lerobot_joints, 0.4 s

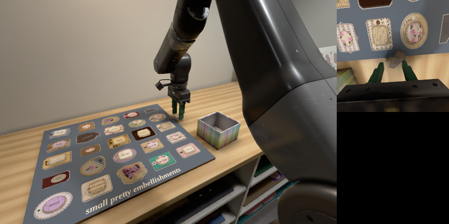R joints 6 53 74 2 53 -97, 620 -121 37, 0 2 -100, 100 -1 0, 46. Torso joints 461. Base. Camera 84 215 403, 77 -41 -49, -48 -88 -1
{"j1.pos": 6.2, "j2.pos": 53.0, "j3.pos": 74.2, "j4.pos": 1.5, "j5.pos": 52.9, "j6.pos": -96.6, "grip.pos": 42, "t1.pos": 461.0, "forward.pos": 0.0, "left.pos": 0.0, "turn_left.pos": 0.0}

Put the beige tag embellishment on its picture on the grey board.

{"j1.pos": 9.4, "j2.pos": 56.8, "j3.pos": 66.9, "j4.pos": 11.5, "j5.pos": 58.1, "j6.pos": -105.2, "grip.pos": 73, "t1.pos": 460.9, "forward.pos": 0.0, "left.pos": -0.1, "turn_left.pos": 0.0}
